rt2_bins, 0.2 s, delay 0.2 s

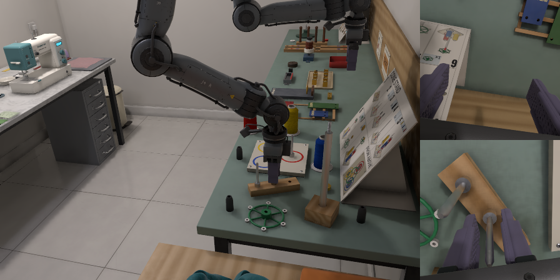R 221 -140 52, 0 0 -100, 0 100 0, 28. L 427 306 264, 0 0 -100, 0 100 0, 94. Base. Camera 347 -1099 688, -28 84 -47, 96 28 -7

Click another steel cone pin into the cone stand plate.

0 128 128 127 128 128 128 254 128 128 128 128 128 128 0 128 128 128
